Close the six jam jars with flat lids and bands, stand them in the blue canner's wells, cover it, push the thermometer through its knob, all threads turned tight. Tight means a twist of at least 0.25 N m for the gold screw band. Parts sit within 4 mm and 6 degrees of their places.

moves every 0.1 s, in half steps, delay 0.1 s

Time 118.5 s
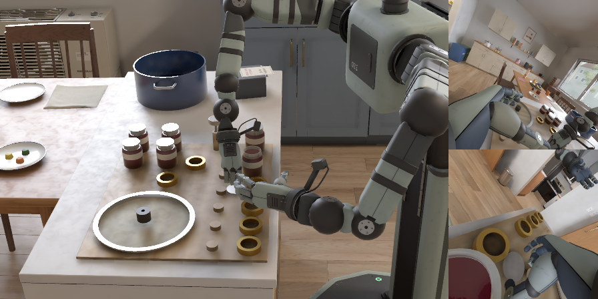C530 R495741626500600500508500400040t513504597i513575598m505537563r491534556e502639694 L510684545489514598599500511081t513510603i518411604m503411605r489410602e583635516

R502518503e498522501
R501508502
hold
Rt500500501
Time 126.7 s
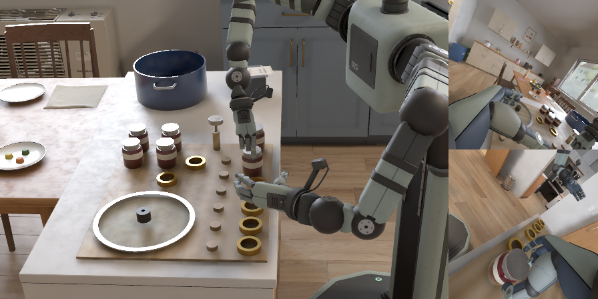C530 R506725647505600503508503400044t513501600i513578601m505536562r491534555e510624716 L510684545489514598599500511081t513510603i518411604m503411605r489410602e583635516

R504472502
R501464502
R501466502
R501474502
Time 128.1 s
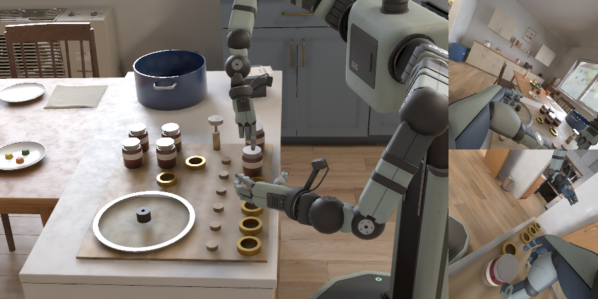C530 R506717647505600503508503400052t513496603i515583604m504539582r491534555e513619718 L510684545489514598599500511081t513510603i518411604m503411605r489410602e583635516

Rt501495500i504506500m501549523
Rt499496499m501532507
Rt499499500m501518501
Ri501501500
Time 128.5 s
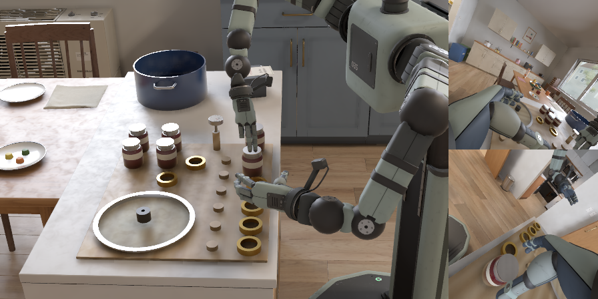C530 R506717647505600503508503400081t513490603i519589604m505586605r491534555e513619718 L510684545489514598599500511081t513510603i518411604m503411605r489410602e583635516

hold
R502500499t500503501i500495501m500498500
R502500484t500506501i500494501m500495499
R499500462t500508501m500496500
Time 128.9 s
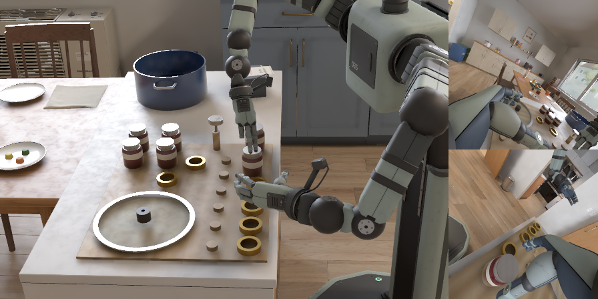C530 R506717645506600503508503400081t512492604i520585605m505587605r491534555e513619717 L510684545489514598599500511081t513510603i518411604m503411605r489410602e583635516

R497502428499500503500i500496500m500495500
R496506398t500503501m500498501
R497512378498500504500t500513501i500492501m500492500r500500498e468524395
R497518371t500500499i500499500m500498500r500500501e473534389
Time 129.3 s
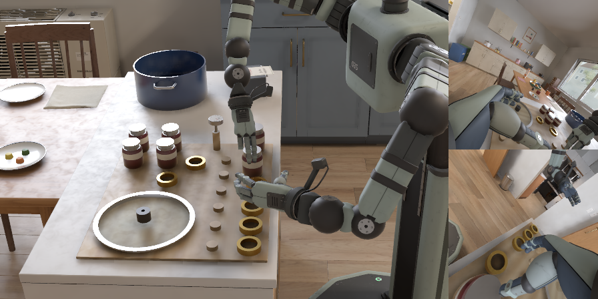C530 R505719626504600503508503400068t512500605i520580605m505582606r491534555e507621699 L510684545489514598599500511081t513510603i518411604m503411605r489410602e583635516

R497522371497500502500t500504500i500497500m500498499r501500500
R496524372497500502500t500493499i500503500m500502500r500500501
R496526372498500504500m500501500
R496526372498500504500
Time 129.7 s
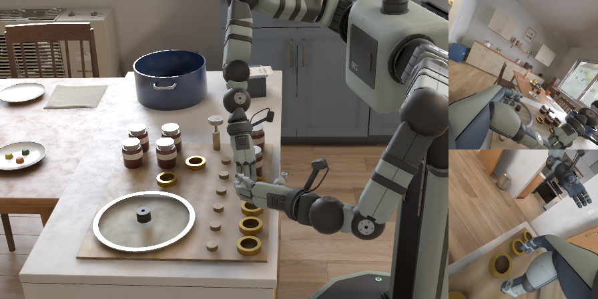C530 R504724598503600502508502400068t512499605i520580606m505581605r492534555e505629675 L510684545489514598599500511081t513510603i518411604m503411605r489410602e583635516

R496526369496500505500
R496526372
R496528386
R496528405498502504500
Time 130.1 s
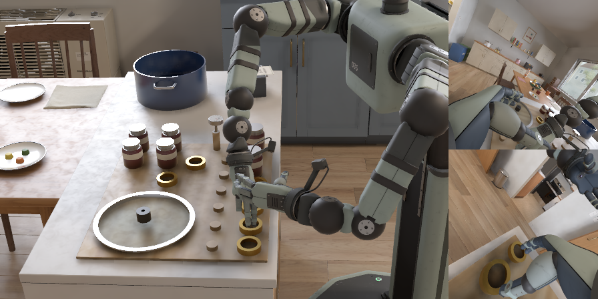C530 R503730571502600501508501400070t512498605i520581606m505581605r492534555e511641652 L510684545489514598599500511081t513510603i518411604m503411605r489410602e583635516

R497524440
R498516471
R499508491
hold
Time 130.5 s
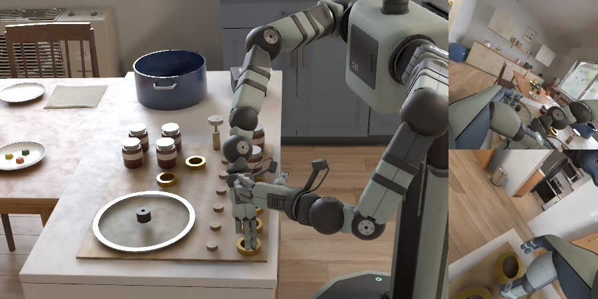C530 R502734562500600501507501400070t512498605i520581606m505581605r492534555e516648644 L510684545489514598599500511081t513510603i518411604m503411605r489410602e583635516

hold
hold
R500514504t500502500m500498500
R500530504t500505500i500497500m500495500
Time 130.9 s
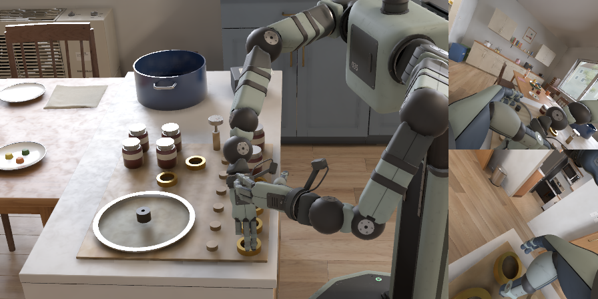C530 R502736562500600500507500400070t512498605i520581606m505581605r492534555e517649643 L510684545489514598599500511081t513510603i518411604m503411605r489410602e583635516

R502530503
R502520503t500504500m500495500
Rt500504500i500497500m500495500
R502502503t500504500m500495500
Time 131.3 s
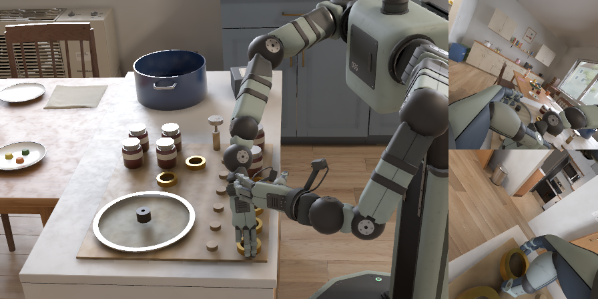C530 R502741562500600500507500400061t513503605i520578606m505575605r492534555e518653643 L510684545489514598599500511081t513510603i518411604m503411605r489410602e583635516

Rt500504500i500497500m500495500
Rt500504500i500497500m500495500
Rt500499500m500500499
Ri500497500m500501500
hold
R502496503i500497499
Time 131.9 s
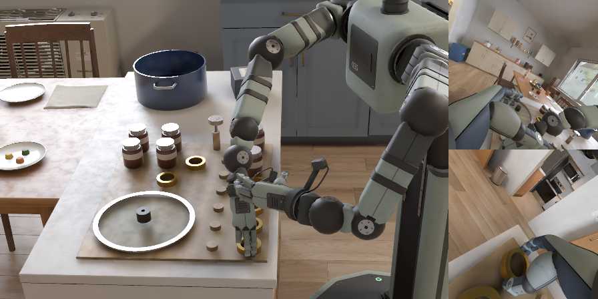C530 R502741562500600500507500400056t513504605i520573606m505572605r492534555e518653643 L510684545489514598599500511081t513510603i518411604m503411605r489410602e583635516

R502488503
R502476506498498501500i500501500
R502462518497494499500t501516499i500495500m500493499r500500499e484472523
R501452535497490499500t502531495i499486499m500485497r500500497e471462536
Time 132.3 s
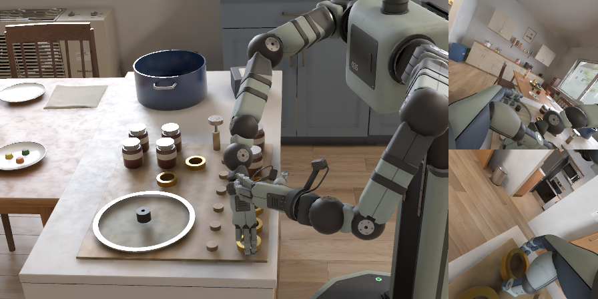C530 R502738562500600500508500400056t513504605i520572605m505573605r492534555e516649645 L510684545489514598599500511081t513510603i518411604m503411605r489410602e583635516

R501452571494482499500t503541490i499479497m499480495
R505460604492472498500t503538490
R504464628491464497500t503540488i498477496m500478494r500500498
R505468637491460497500i498477496r500500498
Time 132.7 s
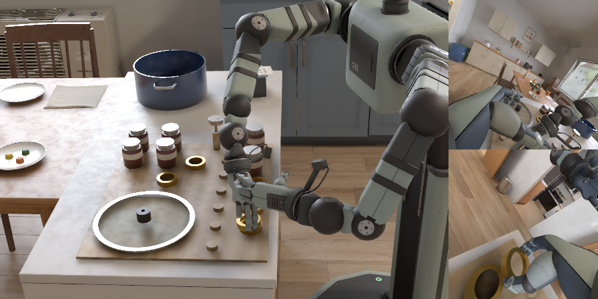C530 R503729578501600495523495403050t513508605i520571605m504570605r492534553e507638662 L510684545489514598599500511081t513510603i518411604m503411605r489410602e583635516

R505468640491460494500r500500498e476464606
R506468642491460494500e485468605
R507470640491460494500r500500498e494472597
R506470642491460494500
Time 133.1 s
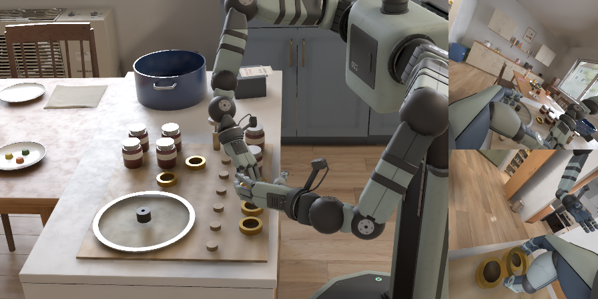C530 R504722606506599489549487414050t512508605i520571605m506570605r492534550e503629685 L510684545489514598599500511081t513510603i518411604m503411605r489410602e583635516

R506470642492458491500
R503470638492460491500t504540488r500501498
R503476629495462492500
R504486609496468493500
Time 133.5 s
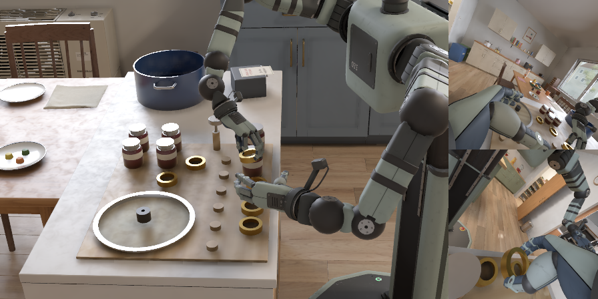C530 R505716634514598485570479432050t512508605i521571605m506570605r492534548e506623700 L510684545489514598599500511081t513510603i518411604m503411605r489410602e583635516

R502496577498478494500
R501502542500488496500r500501499
R500504519502494499500
hold
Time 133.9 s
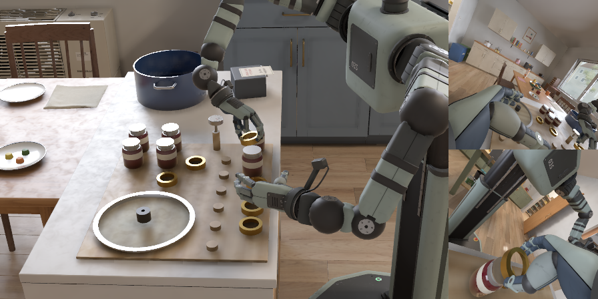C530 R505715648520597485578475443050t512508605i521571605m506570605r492535547e507621702 L510684545489514598599500511081t513510603i518411604m503411605r489410602e583635516

hold
hold
R502518503493500504500
R502534503489502509500
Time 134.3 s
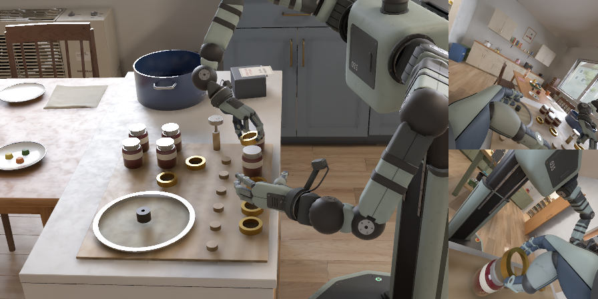C530 R505715648519597486579476443050t512508605i521571605m506570605r491536547e507622702 L510684545489514598599500511081t513510603i518411604m503411605r489410602e583635516

R502532503
R504516502497500502500
R506506498
R511502495499500503500
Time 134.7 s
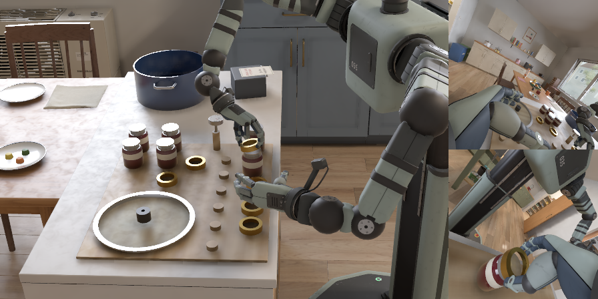C530 R506721648516597481579476444050t512508605i521571605m506570605r491536547e506625702 L510684545489514598599500511081t513510603i518411604m503411605r489410602e583635516

R513502494508500512500t505540488r500501500
R509502496514502522500
R507504496519502526500e509462470
R508506497518500524500
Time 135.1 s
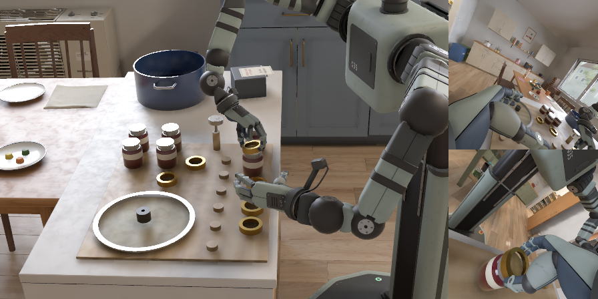C530 R507722647505599488581488442050t513508605i520571605m506570605r491536547e507619698 L510684545489514598599500511081t513510603i518411604m503411605r489410602e583635516

R503506501511500517500
R499504506
R499502506
R499500503500500500500
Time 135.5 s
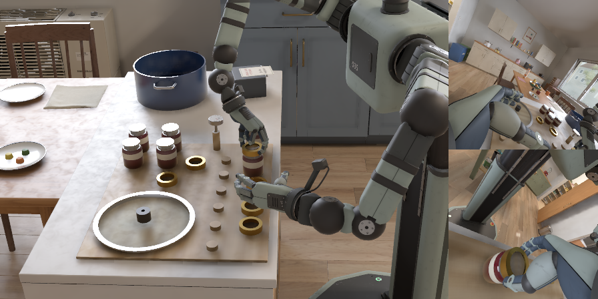C530 R507723647496600495581500442050t514508605i520571605m506570605r491537547e508616695 L510684545489514598599500511081t513510603i518411604m503411605r489410602e583635516

hold
hold
R502506503 Lt500499501i500502501m500502500r500502500
R502510503500504500500 L502496503t500496501i500505501m500505500r500505500
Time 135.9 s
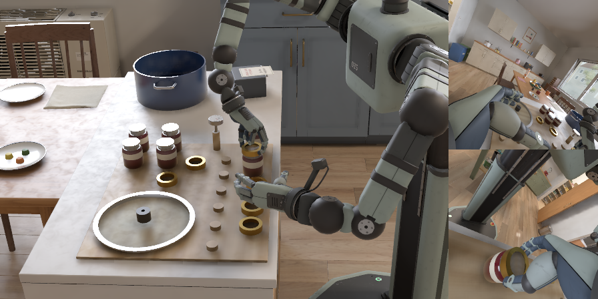C530 R507723647496600495581500442050t514508605i520571605m506570605r491537547e508617695 L510684545489514598599500511081t513510603i518411604m503411605r489410602e583635516

R500510504500522500500 Lr500505500
R500508504500544500500 L502498506t500493501i500501500m500501500
R500508504500576500500 L495502522500502500500t500487502i500504501m500502500
R500508504500602500500 L485504543499504498500t500499500i500501500r500501500
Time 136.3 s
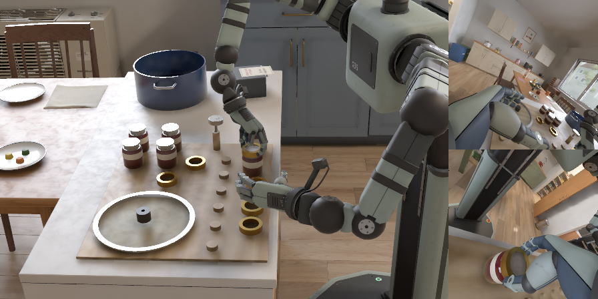C530 R507724647495600496567501426050t514508605i521570605m506570605r491537547e508618703 L510684545489514598599500511077t513504605i518415605m503415605r490415602e582635516

R500508504500614500500 L469508577499506498500
R500508504500614500500 L456512605500510500500
R500506504500594500500e505520533 L448516622500512500500i500499500
R500504504500566500500 L447518627500512500500
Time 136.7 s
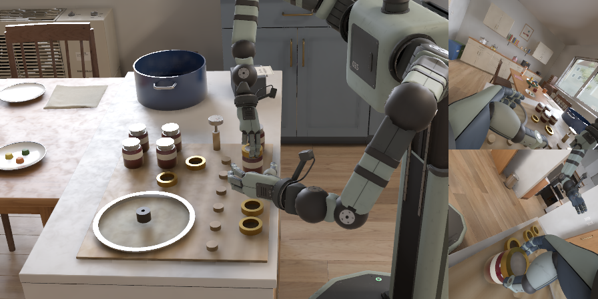C530 R507724647493600501495501400050t513508605i521570605m506570605r491537547e511620714 L503686563496514599600500505075t513504605i518417605m503416605r490416602e570634521

R500494504500534500500 L446516630500512500500
R499478506 L447516632500512500500
R493452507498492501500 L447516632498512501500
R482430512498474501500 L448516633498512501500
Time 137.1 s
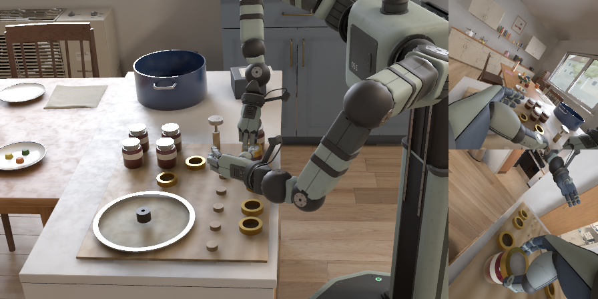C530 R506722647494600503474501403050t514508605i520570605m506570605r491537547e513617716 L492690590505514599600500495076t513505604i518416606m503416605r490416602e554637533

R459424524500448500500 L450516630500510500500
R435428535500422500500 L448516629500510500500
R420434542500406500500t502541488m499480495 L449518624500510500500
R414440544500400500500 L449516621500512500500
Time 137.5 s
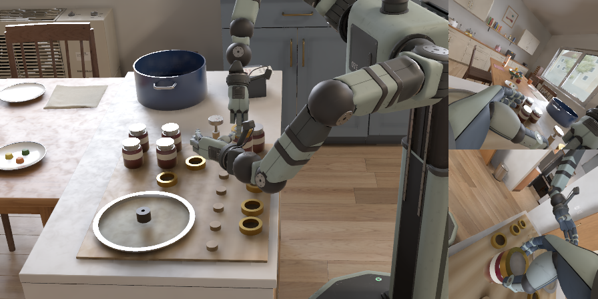C530 R496707653493600499517500401050t514508605i520570605m506569605r491537547e519608718 L481694617513514598599500487076t513505604i518416606m503416605r490416602e541645549

R414442544502396499500 L452516617500510500500
R416440543503392501500 L454516620500510500500
R430448536501390502500 L467516614500508500500
R449462524500390500500 L482512605498506501500
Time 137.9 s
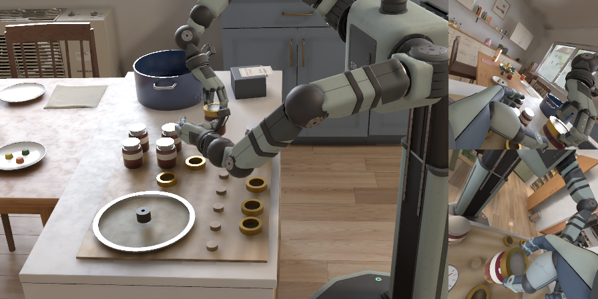C530 R477695663495600495580501440050t514508605i520570605m505570605r491537547e513608701 L471698643522513597598500478076t513505604i518416606m503416605r490416602e534656568

R473478513503392501500 L500510588
R491488501503398501500 L512508573
R502494496503420501500e491524427 L515506552
R505498497500446500500 L513502535
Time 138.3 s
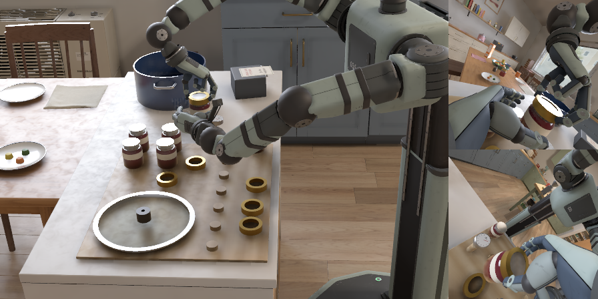C530 R472692665500600493599500510050t514508605i520570605m505570605r491537547e510612681 L470701661524514596597500476076t513505604i518416606m503416605r490416602e532660579

R503498501500472500500 L509500518
hold
hold
L503498498
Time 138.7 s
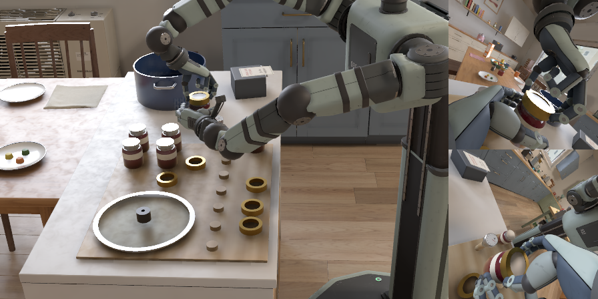C530 R472692665502600493596500528050t513508605i520570605m505570605r491537547e510613678 L471701665523514596597500476076t513505604i518416606m503416605r490416602e532660581

hold
hold
R506498498 L505498497
R508498497 L507498496
hold
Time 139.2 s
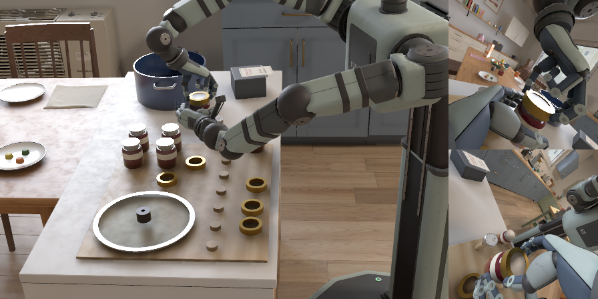C530 R472692665502600493596500527050t513508605i520570605m505570605r491537547e510613678 L471701665523514596597500476076t513505604i518416606m503416605r490416602e532660580

Rt502540488
R503496498
hold
hold
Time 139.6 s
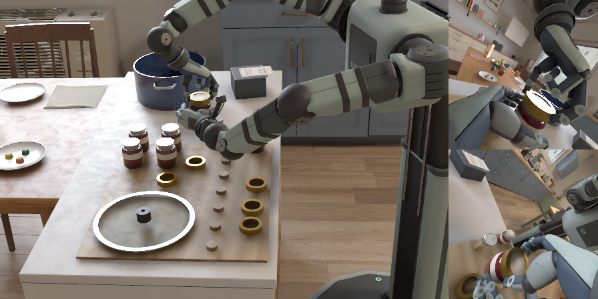C530 R472692665502600493596500527050t513508605i520570605m505570605r491537547e510613678 L471701664523514596597500476076t513505604i518416606m503416605r490416602e532659580

hold
Lt500497500i500501500m500502500r500502500
Lt500495500i500504500m500505500r500505500
Lt500495500i500504500m500505500r500505500
Lt500495500i500504500m500505500r500505500
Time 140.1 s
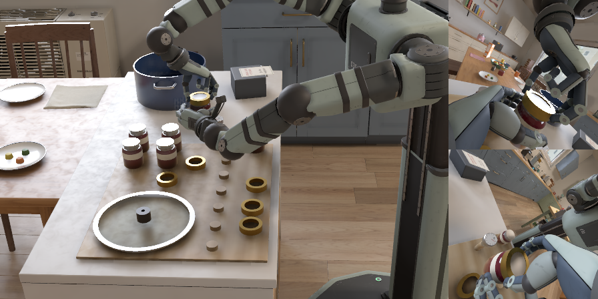C530 R472692665502600493596500527050t513508605i520570605m505570605r491537547e510613678 L471701664523514596597500476068t513500605i518420606m503420605r490420602e532659580

Lt500495500i500504500m500505500r500505500
Lt500495500i500504500m500505500r500505500
Lt500495500i500504500m500505500r500505500
Lt500495500i500503500m500505500r500505500
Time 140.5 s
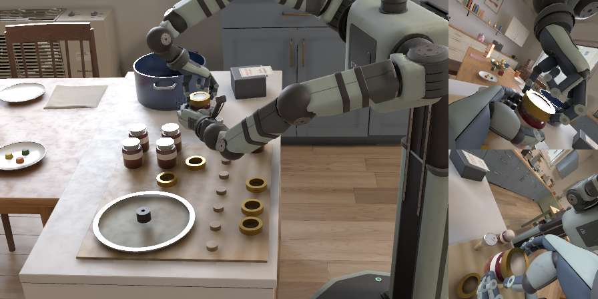C530 R472692665502600493596500527050t513508605i520570605m505570605r491537547e510613678 L472701664523514596597500476058t513495604i518425606m504426605r490426602e532659580

Lt499500500i500504500m500505500r500505500
Lt500501500m499500500r500505500
Li500504500m500499500r500505500
Li500504500m500499500r500499500
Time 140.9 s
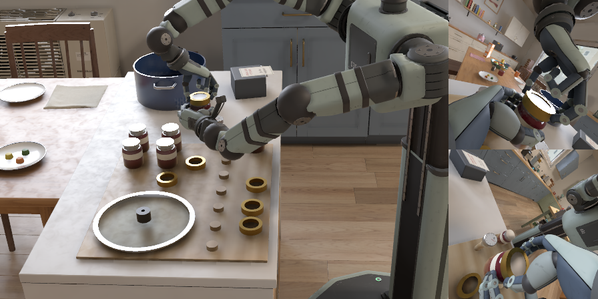C530 R472692665502600493596500527050t512508605i520570605m505570605r491537547e510613678 L471701664523514596597500476056t513497604i517428606m503427605r490430602e532659580

Li500500499
Lt500483499i500507499m500505499r500502500
Lt502468495i500515498m500510498r500504500
Lt503459490i500522497m500512498r500506500
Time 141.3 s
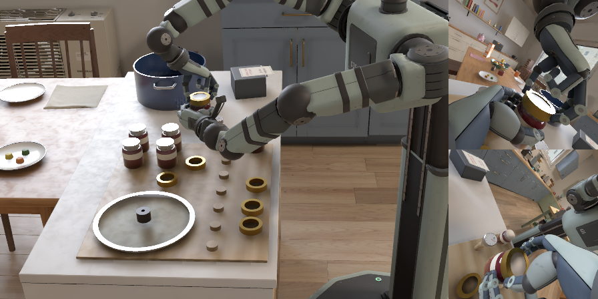C530 R472692665502600493596500527050t512508605i520570605m505570605r491537547e510613678 L472701664523514596597500476052t513494604i518429605m503428605r489430602e532659580

R504496500501504502500 Li499522497r500506499
R504496500500522500500 L503498498502496499500t503459489i499525496m500514498r500507499
R504496500500546500500 L506500498502490499500t503459488
R504498500500574500500 L507500500500486500500
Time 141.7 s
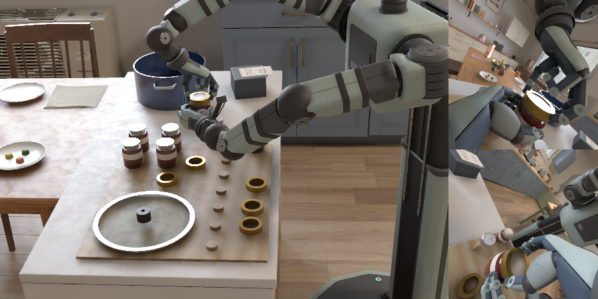C530 R472692665501600493599500512050t512508605i520570605m505570605r491537547e509613683 L472701664521514597598500479051t513493605i517430605m503430605r489431602e532659580

R504496500499596503500 L507500500500482500500i500524495
R504494500498604501500 L507498500500480500500
R505494497498604501500 L508498497500480500500
R505494497500606500500 L507498496500482500500
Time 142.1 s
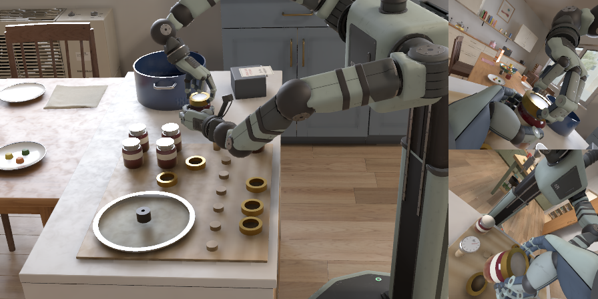C530 R472692665496600495582500443050t512508605i520570605m505570605r491537547e512609701 L472701665507514599600500493051t514493605i518430605m503430605r489431602e532655578

R503494498500604500500 L505498497500482500500
R503494498498604501500t505540488i497477496 L506498498500480500500
R503494498498604501500e542486573 L506498498500480500500
R504494500500606500500 L506498498500480500500
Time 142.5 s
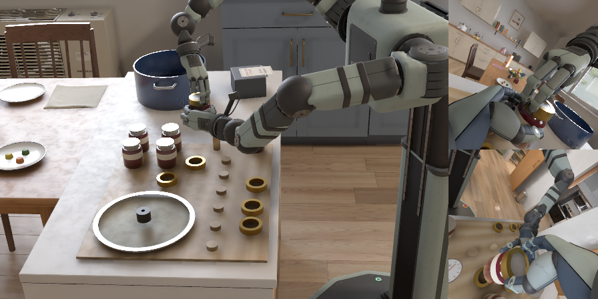C530 R472692665493600499520500402050t511508605i520570605m505570605r491537547e521605717 L472701664494514599600500506051t514493605i518430605m503430605r489431602e532653577

R503494501500606500500 L506498498500480500500
R502496499498606501500 L506500498500480500500
R502496499499604503500 L505500497500482500500
R503496498501604502500t506540488 L503500498500482500500t501459488i499524495m501513498r501506500
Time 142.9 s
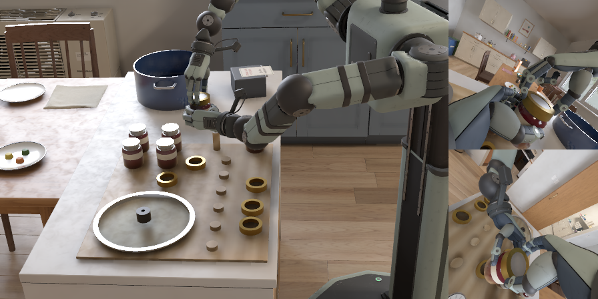C530 R472692665495600504447500415050t511508605i519570605m505570606r491537547e528601723 L472701664480514597598500520051t514493605i518430605m503430605r489431602e532653577

R502496496500604500500e496466443 L503500498500480500500
R502496496500604500500 L505500497500480500500
R502496496500600500500 L505500497500482500500
R502494496501600502500 L504500500503482501500
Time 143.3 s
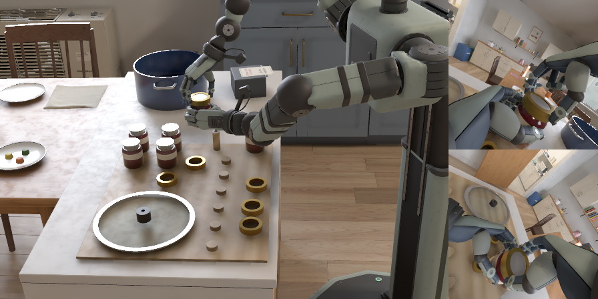C530 R472692665499600506404501473050t513508605i519571605m505570606r491537547e527593707 L472701664467515593594500533051t514494605i518431605m504430605r490431602e532654578

R503496498501604502500 L504500500503480501500
R503496498500606500500 L504500500500480500500
R503498498500606500500 L504500500500480500500
R503498498502608499500 L504500502500480500500
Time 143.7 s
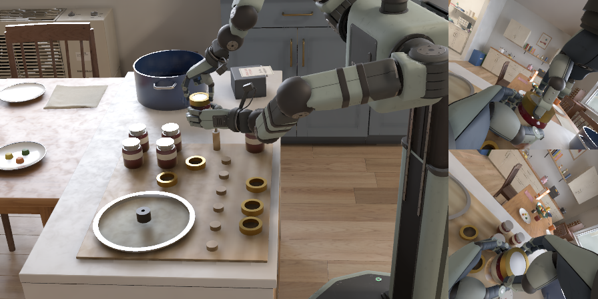C530 R472692665503600505412501547050t514508605i519571605m505570606r491537547e524593682 L473701664454514588589500546051t514494605i518431605m504430605r490431602e532656581

R504496500502604499500 L504500502500480500500
R503496498500586500500 L503500501500484500500
R503496498500566500500 L504500502500488500500
R504496500500546500500 L504500502500492500500t500458487
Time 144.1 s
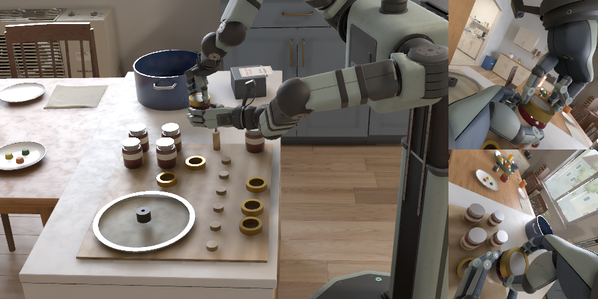C530 R472693665506600502456501590050t512508605i520571606m505570606r491537547e520600669 L473701664445514582583500556051t513494605i518431605m504430605r490431602e532657584

R506494498500534500500 L501500502500494500500
R506494498500522500500e499512479 L500500500501494502500
R504494500499514498500
R504492500499510498500t512539488i496477495m499477493 Lt504457488i499522495m500512497
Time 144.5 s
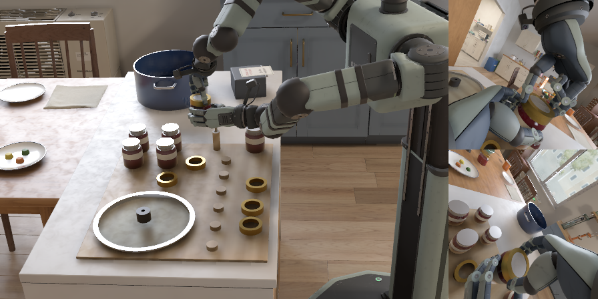C530 R472693665506600502472500596049t506509604i521570606m506571606r491537547e520603666 L473701664443514581582500557051t511494604i518431605m504430606r490431602e532658584

R504494500500508500500 L500500500502496499500
R504494500500506500500t515539488
L500502500500496500500
Rt516540487
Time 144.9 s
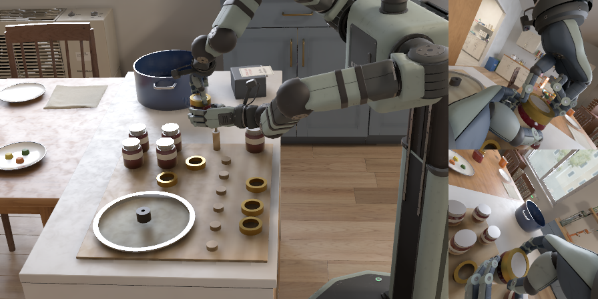C530 R472693665506600502475500597049t507509604i521570605m508571606r491537547e520603665 L473701664443514581582500558051t511494604i519431605m504430605r490431602e532658584

L501500502t505457488
R504494500499500498500t516540487 Lt504467493i499517497m500509498r500505499
R503494498499484498500 Lt501488500i499506500m500503500r500502500
R503494498499468498500t517540487i495477495m496477494 Lt499500500i500499500m500499500r500499500
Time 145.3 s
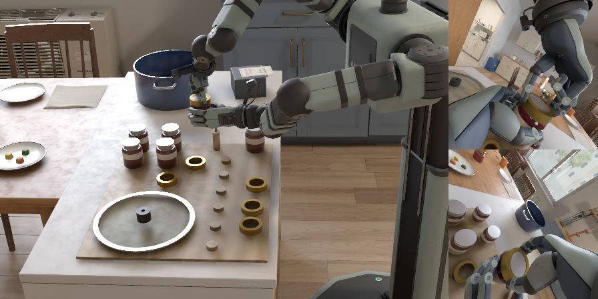C530 R472693665506600502470500595049t510508604i521570605m508571606r491537547e520602666 L473701664443514581582500558052t512495604i518430606m504430606r490431602e532658584

R503494498500476500500 Lt499501500
R503494498t509541487m498479494 Lm500499500r500499500
Rt499541488i500477496m501483495 Lt499501500i500501500m500499500r500499500
Rt494540488i501478496m502485496 Lt500503500i500499500m500497500r500497500
